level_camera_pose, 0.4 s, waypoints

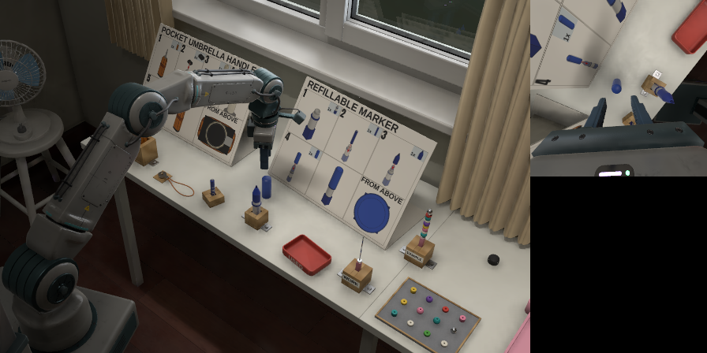R 7 1039 1283, 1 100 0, -12 0 -99, 44. Camera 1887, 0 65 76, 100 0 0
R502760571501600500488500401044

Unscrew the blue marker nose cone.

R499751557501600500416501446044
